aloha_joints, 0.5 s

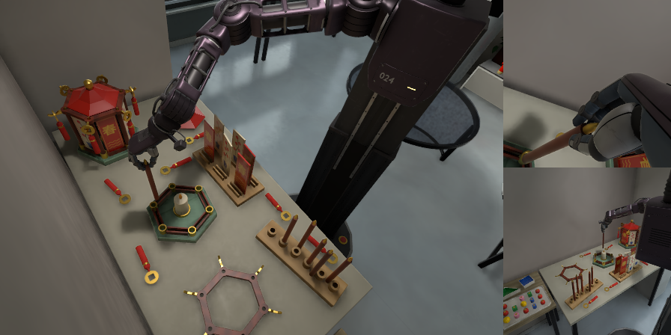R joints 69 61 -93 72 48 -51 75, 556 -451 269, 0 1 -100, 74 -67 -1, 7, tips 13 29 105, 20 49 105, 5 49 106, -9 36 47, -18 35 43. Torso joints 885. Base. Camera 853 -21 910, -57 -25 -78, -54 83 12
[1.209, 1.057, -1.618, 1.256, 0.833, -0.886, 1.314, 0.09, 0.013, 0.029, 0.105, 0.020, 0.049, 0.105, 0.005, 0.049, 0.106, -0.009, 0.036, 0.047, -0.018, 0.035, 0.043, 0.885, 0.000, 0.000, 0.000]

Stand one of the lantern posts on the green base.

[1.108, 0.969, -1.609, 1.055, 0.820, -0.769, 1.336, 0.00, 0.013, 0.037, 0.103, 0.019, 0.045, 0.104, 0.005, 0.044, 0.103, -0.009, 0.035, 0.048, -0.018, 0.036, 0.042, 0.885, 0.000, 0.000, 0.000]
